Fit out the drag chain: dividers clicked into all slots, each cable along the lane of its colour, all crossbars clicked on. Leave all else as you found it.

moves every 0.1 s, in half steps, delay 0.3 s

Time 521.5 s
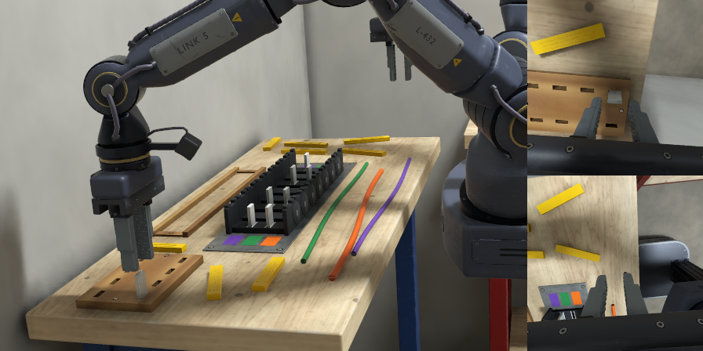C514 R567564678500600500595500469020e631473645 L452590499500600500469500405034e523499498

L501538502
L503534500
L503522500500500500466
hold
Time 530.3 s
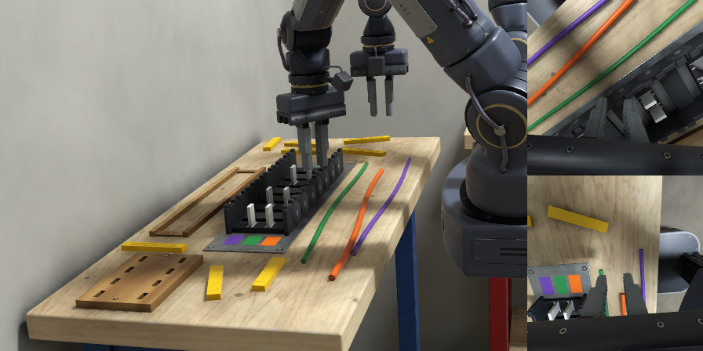C514 R554580662500600500596500471020e615474652 L515586589500600501411500455020e534483526

R474530467 L488500376498548501500
R478526471 L487506379498544501500
R482522476 L487514389499536498500
R487516483 L492530420499526498500
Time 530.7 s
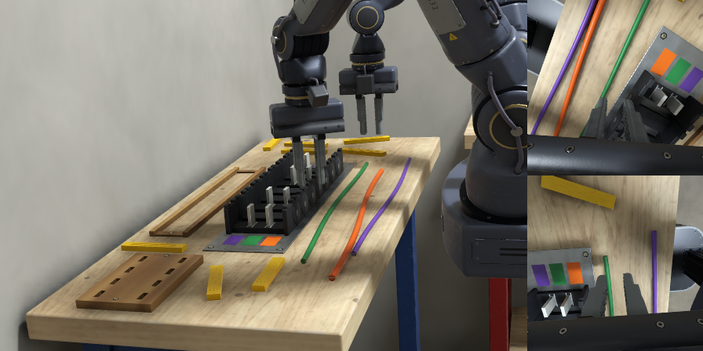C514 R547587654500600500596500471020e604475655 L512586561500600501400500494020e543480507

R490510487 L497540454498516501500
R495504494 L500528480
R500500497
L501500502500500500500
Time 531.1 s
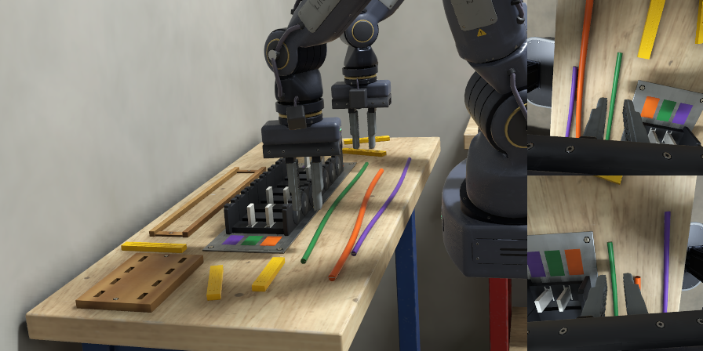C514 R543592649500600501596500471020e596477656 L509589539500600500402500521020e552479498

hold
R501504502 L501502502
R500522500 L499522498
R502542499 L498542497
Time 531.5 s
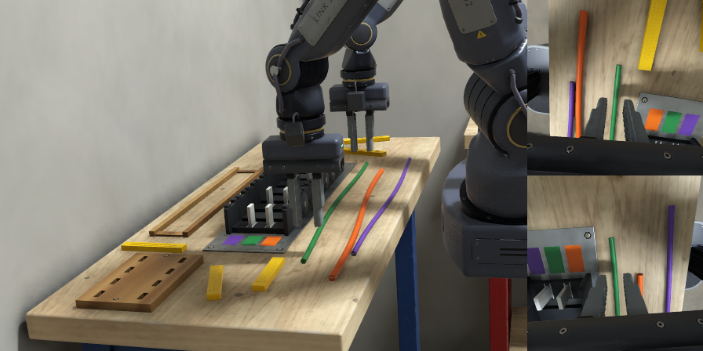C514 R542593648500600501596500471020e595477656 L509593536500600500403500523020e550480498

R502546499 L499546496
R503536500 L502536499e468520497
R503522500 L503522500
R503512500 L502512499
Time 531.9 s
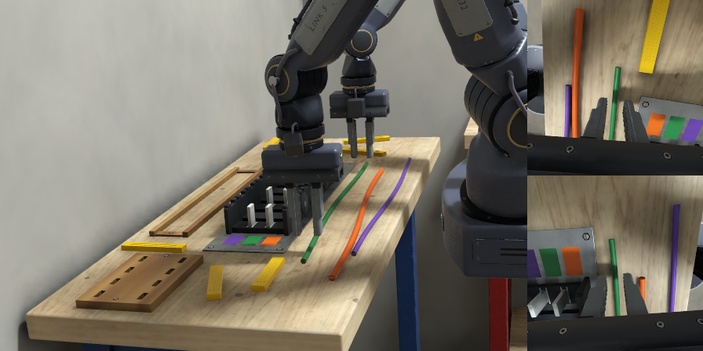C514 R542598648500600501596500471020e590478656 L508598536500600500403500523020e546482498

R500504500
hold
hold
R502498499500500500480 L501498502500500500480
